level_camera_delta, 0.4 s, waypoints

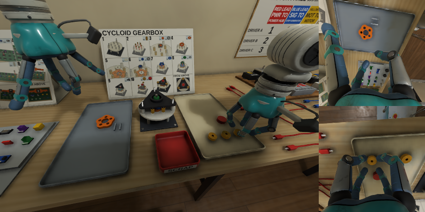R 249 248 211, -1 100 0, -78 0 63, 34, tips 0 -24 123, 23 0 123, 0 23 123, -23 0 123. L -215 126 231, 0 100 -1, 88 0 -47, 22, tips 0 18 123, 92 0 112, 0 -18 123, -91 0 113. Base. Head -10 38. Camera 286, 0 62 79, 100 0 0

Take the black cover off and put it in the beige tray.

R500494499500500500501t500500501i500500500m500501500r500500500 L500500500500500500501t500499499i503500497m500501500r496500496 B500500500
